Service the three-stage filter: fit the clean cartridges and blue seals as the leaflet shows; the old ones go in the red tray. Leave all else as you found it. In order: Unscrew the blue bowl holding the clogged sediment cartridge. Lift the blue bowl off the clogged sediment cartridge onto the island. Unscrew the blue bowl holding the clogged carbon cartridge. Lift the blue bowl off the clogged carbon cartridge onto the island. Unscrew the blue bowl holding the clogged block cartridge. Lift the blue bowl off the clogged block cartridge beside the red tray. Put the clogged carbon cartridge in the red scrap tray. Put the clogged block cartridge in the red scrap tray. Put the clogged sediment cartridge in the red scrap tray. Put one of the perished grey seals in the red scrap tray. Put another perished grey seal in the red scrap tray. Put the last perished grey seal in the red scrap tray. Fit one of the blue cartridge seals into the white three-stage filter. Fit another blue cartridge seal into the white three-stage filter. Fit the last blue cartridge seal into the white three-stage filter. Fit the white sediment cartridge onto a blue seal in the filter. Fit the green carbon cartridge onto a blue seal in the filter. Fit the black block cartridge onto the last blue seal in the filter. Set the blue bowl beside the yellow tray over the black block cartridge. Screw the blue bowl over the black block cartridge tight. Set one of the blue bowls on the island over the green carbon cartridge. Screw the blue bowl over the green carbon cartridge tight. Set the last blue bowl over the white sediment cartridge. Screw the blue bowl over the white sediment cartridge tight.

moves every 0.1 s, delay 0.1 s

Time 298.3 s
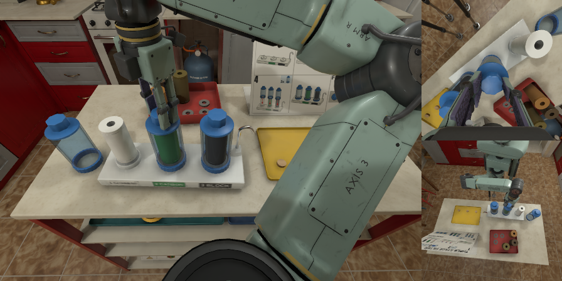C549 R473566328500600500428500569040e557532305 E513548

R500501500500547500500e500491492
R500501500500537500500
R500501500500520500500
R500500500500507500500
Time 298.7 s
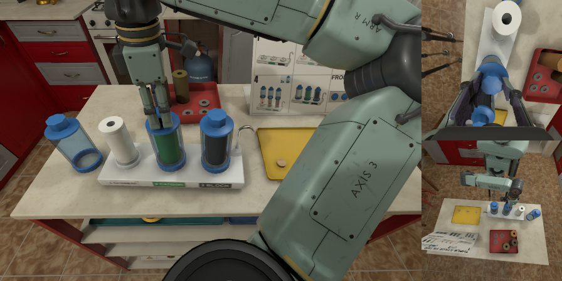C549 R473566328500600500483500598040e557528302 E513548

hold
hold
R500500500500499500510
hold
hold
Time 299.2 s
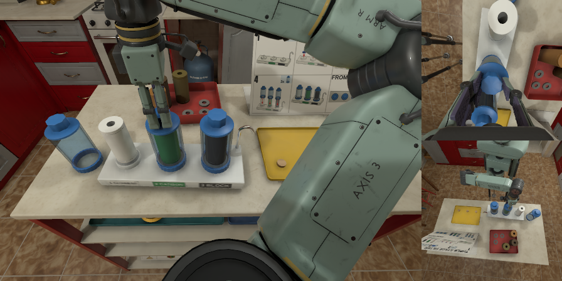C549 R473566328500600500485500599041e557526300 E513548

hold
R500500500500497500500
R500500500500479500500
R500500500500459500500e500525521
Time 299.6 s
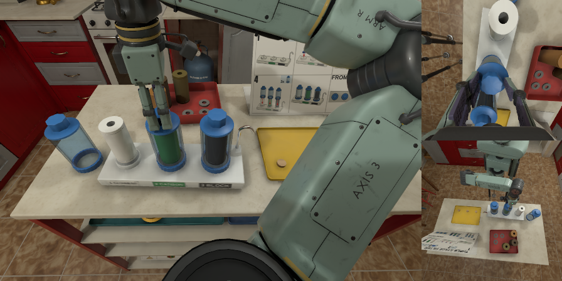C549 R473566328500600500483500598050e557527301 E513548

R500501500500449500500
R500501500500448500500
R500500500500447500500e496521517
R500500500500448500500e498507506
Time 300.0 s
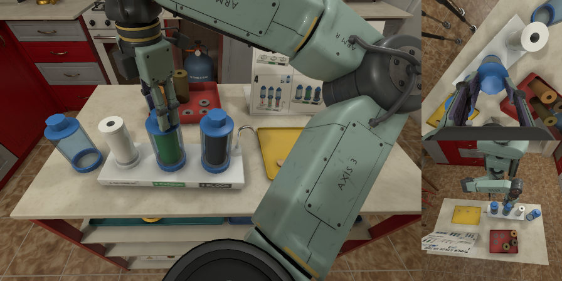C549 R474566328500600500424500565050e556538310 E513548

R500500500501448500500e500500500
R500500500501448500500e500500500
R500500500500448500500e500499499
R500501500500446500500e500498499
